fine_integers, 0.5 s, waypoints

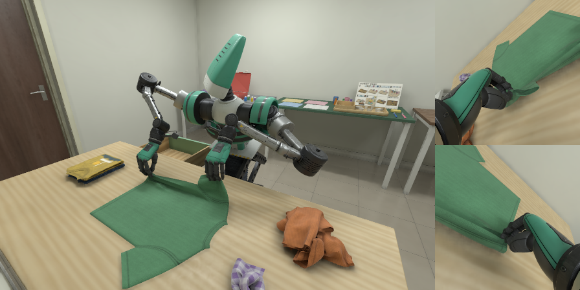R 504 -160 824, 0 1 -100, 100 1 0, 0, tips 17 54 119, 25 54 126, 4 53 125, -12 48 122, -28 50 109. L 450 145 878, 0 0 -100, -100 0 0, 0, tips 18 -48 121, 23 -59 127, 4 -52 124, -12 -49 122, -27 -50 110. Base. Camera 1004 519 1286, -78 -50 -38, -54 84 -1
50355,-15956,82437,-22143,-22259,-88,0,1705,5432,11886,2480,5415,12566,421,5260,12485,-1218,4788,12176,-2770,5039,10916,44992,14486,87827,22184,-22180,-33,0,1765,-4801,12053,2290,-5876,12687,441,-5244,12374,-1215,-4877,12172,-2716,-5040,10953,0,0,0

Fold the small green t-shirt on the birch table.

50372,-15921,82343,-22131,-22265,-65,0,1982,7366,10678,1942,3490,11576,499,4340,12031,-1218,4782,12177,-2761,5036,10917,45018,14497,87684,22178,-22178,-54,0,1990,-7185,10695,1967,-3390,11526,464,-4630,12021,-1216,-4871,12173,-2704,-5039,10954,-3,0,0
